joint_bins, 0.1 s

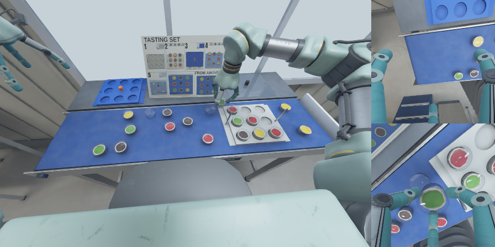R joints 98 40 -93 103 -119 109 4, 495 -195 112, 0 0 -100, -92 -40 0, 48, tips 0 -32 146, 28 16 146, -28 16 146. L joints 125 53 -112 68 -120 130 -101, 520 459 270, 0 0 -100, 39 -92 0, 142, tips 0 82 147, 71 -41 147, -71 -41 147. Torso joints 361. Base. Camera 99 -5 505, 58 -5 -81, -8 -100 0

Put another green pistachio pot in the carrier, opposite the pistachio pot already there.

129 139 126 129 128 129 125 59 128 128 128 128 128 128 128 128 128 128 128 128 128 128 128 128 255 128 128 128 128 128 128 128 128 128 128 128 128 128
